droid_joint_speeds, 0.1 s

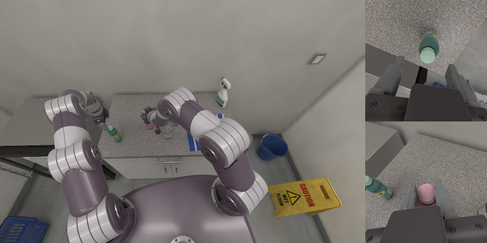R joints -29 40 43 73 1 -33 -1, 585 94 248, 74 39 -55, 47 -88 0, 31. L joints 15 64 6 62 0 43 -101, 588 333 204, 7 2 -100, -99 -7 -8, 74. Torso joints 924. Camera 15 -12 937, 56 -11 -82, -20 -98 0

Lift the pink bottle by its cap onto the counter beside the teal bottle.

[-0.33, 0.46, -0.09, -0.37, 0.11, -0.01, -0.06, 1.00, -0.02, -0.02, 0.03, 0.00, 0.00, -0.01, -2.04, 0.21, 0.000]
